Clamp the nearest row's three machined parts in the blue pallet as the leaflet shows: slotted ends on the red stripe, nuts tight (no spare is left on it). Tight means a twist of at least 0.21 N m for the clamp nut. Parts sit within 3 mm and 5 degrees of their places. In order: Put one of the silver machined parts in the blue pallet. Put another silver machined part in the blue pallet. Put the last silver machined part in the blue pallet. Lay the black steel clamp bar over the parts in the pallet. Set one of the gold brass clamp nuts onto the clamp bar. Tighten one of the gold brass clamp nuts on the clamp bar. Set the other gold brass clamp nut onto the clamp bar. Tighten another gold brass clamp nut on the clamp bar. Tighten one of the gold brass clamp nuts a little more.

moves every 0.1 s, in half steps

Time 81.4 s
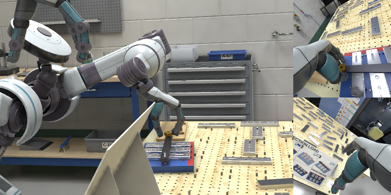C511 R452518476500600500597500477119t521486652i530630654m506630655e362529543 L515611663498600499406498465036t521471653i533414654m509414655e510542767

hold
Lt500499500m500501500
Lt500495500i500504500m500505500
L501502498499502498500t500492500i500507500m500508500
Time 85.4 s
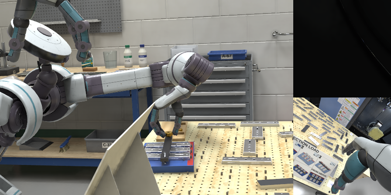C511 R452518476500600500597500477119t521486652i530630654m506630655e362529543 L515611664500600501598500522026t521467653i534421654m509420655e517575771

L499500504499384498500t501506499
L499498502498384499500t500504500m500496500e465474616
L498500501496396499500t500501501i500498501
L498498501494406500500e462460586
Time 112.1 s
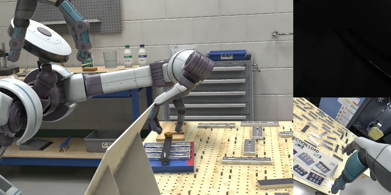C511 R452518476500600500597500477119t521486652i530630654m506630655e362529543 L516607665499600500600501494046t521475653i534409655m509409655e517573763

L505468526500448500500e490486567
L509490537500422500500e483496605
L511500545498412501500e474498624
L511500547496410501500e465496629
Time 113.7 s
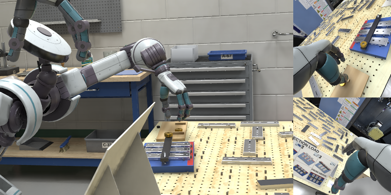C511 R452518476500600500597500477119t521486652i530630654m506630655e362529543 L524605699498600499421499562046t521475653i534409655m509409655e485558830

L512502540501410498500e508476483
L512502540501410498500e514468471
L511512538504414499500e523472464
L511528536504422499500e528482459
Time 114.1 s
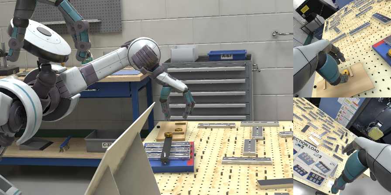C511 R451518476500600500597500477119t521486652i530630654m506630655e362529543 L526607708498600498400498502046t521475653i534409655m509409655e488553826

L507540525504446499500e524494468
L503544512504474499500e519506478
L501532504504490499500e512506490
L501514502
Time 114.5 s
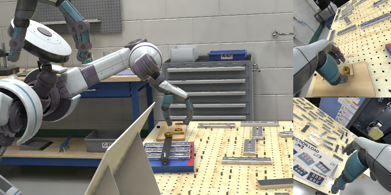C511 R452518476500600500597500477119t521486652i530630654m506630655e362529543 L527614711499600499402499483046t521475653i534409655m509409655e491554822

hold
hold
hold
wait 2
L499500502
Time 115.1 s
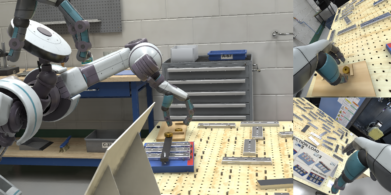C511 R452518476500600500597500477119t521486652i530630654m506630655e362529543 L527614711499600500402499483046t521475653i534409655m509409655e491554821

hold
hold
hold
L500518500t500498500i499502500m500502500
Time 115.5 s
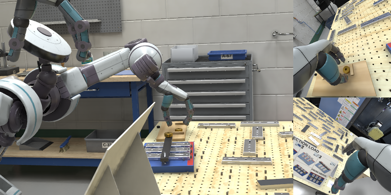C511 R452518476500600500597500477119t521486652i530630654m506630655e362529543 L527615711499600500402499483046t521475653i534409655m509409655e491554822

L500534500
L500536500t501491499i499505499m499505499
L500524500t500501500i501500500m500501500
L500514500t500501500i500499500
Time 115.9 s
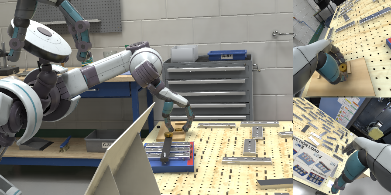C511 R452518476500600500597500477119t521486652i530630654m506630655e362529543 L527621711499600500402499483039t522471653i534412654m509412654e492557821

L500504500
Lt500502501m500499500
hold
Lt500500501i500501500m500502500
Lt500497500i500504500m500506500
Lt500493500i500508500m500509500
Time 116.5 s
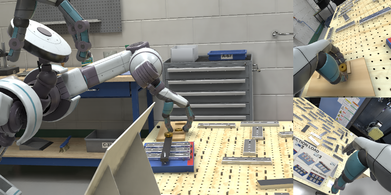C511 R451518476500600500597500477119t521486652i530630654m506630655e362529543 L527621711499600500402499483039t522472653i533412654m509413654e492557821

Lt500490500i500510500m500510500
Lt500488500i500511500m500510500
Lt500490500i500504500m500505500
Lt500497499m500501500
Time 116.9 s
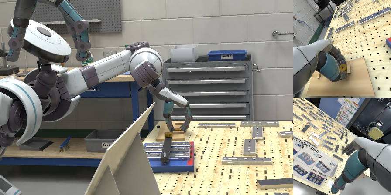C511 R451518476500600500597500477119t521486652i530630654m506630655e362529543 L527621711499600500402499483023t521465654i534421655m509423655e492557822

Lt501488496i499505498m499504497
Lt502480493i499510497m499509496
Lt503477492i498511496m499510495
Lt503477493i498513496m500510496
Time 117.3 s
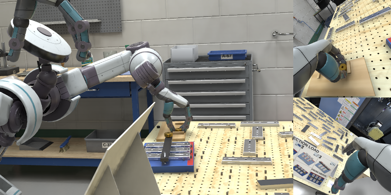C511 R451518476500600500597500477119t521486652i530630654m506630655e362529543 L527621711499600500402499483020t521463653i534421655m509424654e492558822

Lt502480495i498512497m500509497
Lt502485496i499510497m500506498
Lt502484496m499507498
Lt502481494i498512496m499508497
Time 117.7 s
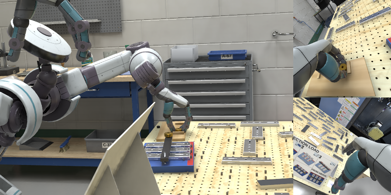C511 R451518476500600500597500477119t521486652i530630654m506630655e362529543 L527621711499600500402499483020t521463653i534421655m509425654e492558822

Lt502483495i498510497m499507497
L500498500t502481494i498511497m500508497
L500484500t502485496i499510498m500506498
L499462498e494476500
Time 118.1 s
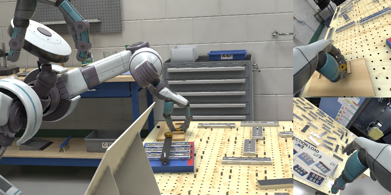C511 R452518476500600500597500477119t521486652i530630654m506630655e362529543 L527620711499600500402499483020t521463653i534421655m509425654e492557822

L497434490i498510497e494462493
L495418476t502484495i498511496m500507497e500454479
L490434443500498500500t502481494i498512496m500508496e523452441
L484462409500496500500t503479494i498513496m499509496e543454404
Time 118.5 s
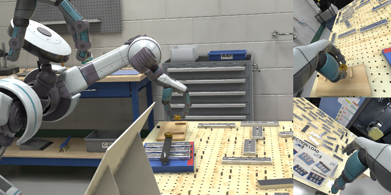C511 R451517477500600500597500477119t521486652i530630654m506630655e362529543 L526605705500600499402499482020t521463653i534421655m509425654e493548816

L480486387502494501500t503477493m499509496e555462380
L481496383502494499500e551468373
L481500383500494500500i498513496e542472373
L477500386500494500500e535478371
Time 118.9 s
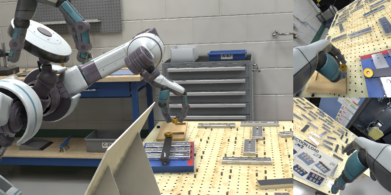C511 R452518476500600500597500477119t521486652i530630654m506630655e362529543 L522604680499600501403499478019t521463653i534421655m508425654e504541789

L477500386500494500500e528482373
L479500383e520486374
L479500383498496499500e512490376
L479500383498494499500e506492376
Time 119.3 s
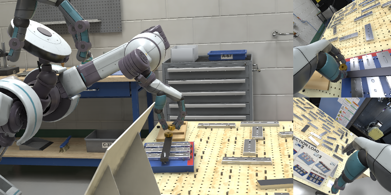C511 R452518476500600500597500477119t521486652i530630654m506630655e362529543 L517604655499600501404499474019t521463653i534421655m508425654e508537761

L477500386500494500500e499494375
L477498386500494500500e493498377
L479500385498494499500e486500381
L480500387498496499500e481504385
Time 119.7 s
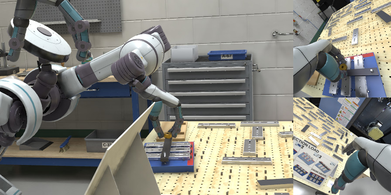C511 R451518476500600500597500477119t521486652i530630654m506630655e362529543 L513604630499600501405499469019t521463653i534421655m508425654e507537734

L481502399499496498500e479506398
L484504415499496498500e479508414
L490514445e488512443
L495522470e495514470
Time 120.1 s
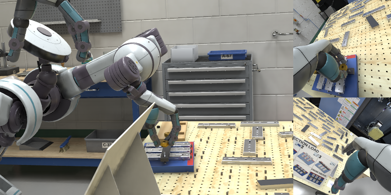C511 R451518476500600500597500477119t521486652i530630654m506630655e362528543 L509605612499600501406500466019t521463653i534421655m508425654e503538714

L499516490e499508490
hold
Lt503478493i498514495m500508497
L500500500498498501500
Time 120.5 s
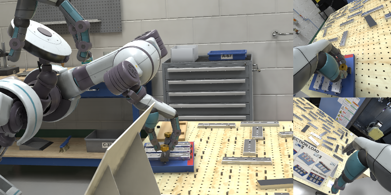C511 R452518476500600500597500477119t521486652i530630654m506630655e362529543 L509607610500600501406500467019t521463653i534421655m509425654e503539713

L500500500
L500500500500500500500
L501500502
L501504504
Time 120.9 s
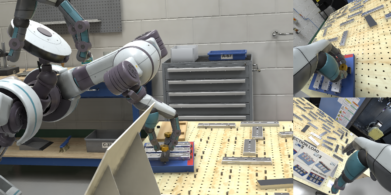C511 R452518476500600500597500477119t521486652i530630654m506630655e362529543 L509607610499600500406500466019t521463653i534422654m509425654e503540713

L502506508
L504506505
L503504503
L501504502
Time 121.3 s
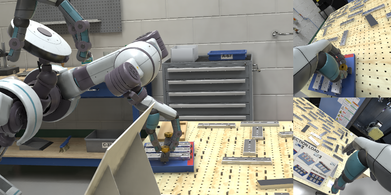C511 R452518476500600500597500477119t521486652i530630654m506630655e362529543 L510609611499600500406500466019t521463653i534422654m509425654e504540714

L497502503
L494502502
L494502500
L496502495
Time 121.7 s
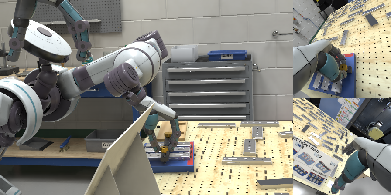C511 R452518476500600500597500477119t521486652i530630654m506630655e362529543 L509609612500600500406500466019t521463653i534421654m509425654e504541714

L500502494
L503502495
L506500498
L504500501
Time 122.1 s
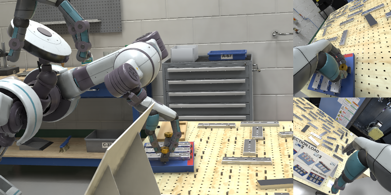C511 R451518476500600500597500477119t521486652i530630654m506630655e362529543 L509609611499600500406500466019t521463653i534422654m509425654e503541713

L504502505
L502502506
L497502505
L496504501
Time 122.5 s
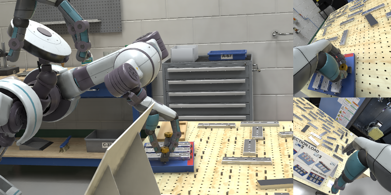C511 R451518476500600500597500477119t521486652i530630654m506630655e362529543 L509609612499600500406500466019t521463653i534422654m509425654e504541714

L496504499
L498504499
L499504496
L501504498t504478493i497515495
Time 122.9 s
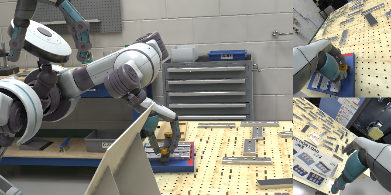C511 R452518476500600500597500477119t521486652i530630654m506630655e362529543 L509610611499600500406500466019t521463653i534421654m509425654e504541714

L502504499
L502502501
L501502502
hold
L500502500
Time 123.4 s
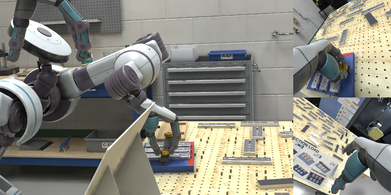C511 R451518476500600500597500477119t521486652i530630654m506630655e362529543 L509611611500600500406500466019t522463653i534421654m509426654e504542714

hold
hold
L501500502500522500500e504490522
L502498501500548500500
L502500501500578500500
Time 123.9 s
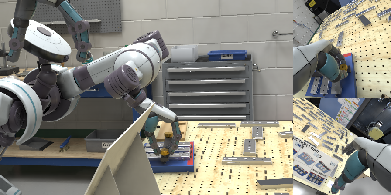C511 R451518476500600500597500477119t521486652i530630654m506630655e362528543 L509611611500600501402500482019t522463653i534421654m509426654e505541718

L502500501499600502500e531516601
L501500502499606502500
L500500500498604501500t501478493m500506497e530540604
L500500500498598501500e522534589
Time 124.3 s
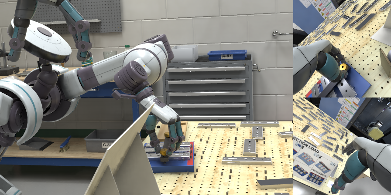C511 R452518476500600500597500477119t521486652i530630654m506630655e362529543 L510611611500600502416499554019t523463653i534421654m509426654e511546738

L498498501497590503500e516534570
L498500501497584503500
L498500501497578503500
L498498501499574502500e517558522
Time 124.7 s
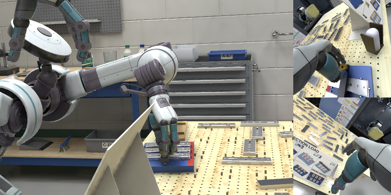C511 R452518476500600500597500477119t521486652i530630654m506630655e362529543 L510611611501600501464500593019t521462653i534421654m509425654e515555750

L498500501499574502500
L498500501501574502500
L498498501501574504500
L496500499501576504500e506562457
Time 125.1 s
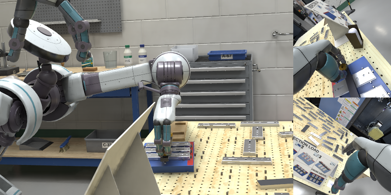C511 R452518476500600500597500477119t521486652i530630654m506630655e362529543 L510611611500600500518500598019t520462653i534421654m509424654e517569748

L496500501501578502500e501538448
L496498501502582501500e496524435
L496498501502588501500
L496500501502598499500t505479494m500509497e484522396
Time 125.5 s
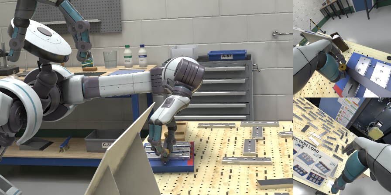C511 R452518476500600500597500477119t521486652i530630654m506630655e362528543 L510611610500600499572501570019t519463653i534422654m509424654e517577734

L496500501502606499500
L494500502504610499500e467480378
L494498502506596498500e464442396
L497498503506554498500t506477493
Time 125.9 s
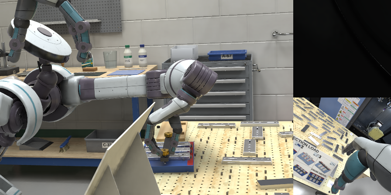C511 R452518476500600500597500477119t521486652i530630654m506630655e362529543 L509611610499600498600501500019t520464653i534423654m509425654e511574712

hold
hold
hold
L500498508t503484496i498509497m500504498e500482508
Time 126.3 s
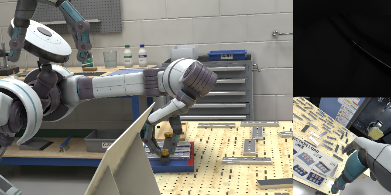C511 R452518476500600500597500477119t521486652i530630654m506630655e362529543 L509611610499600499600501493020t521464653i534423654m509426654e510573709

L501498510t501496499i500502499m500501499e501478510
L501500510502494499500t500501500i500499500m500500499
L503498510502488499500m500499500
L502500508502476499500t502500500i500498500
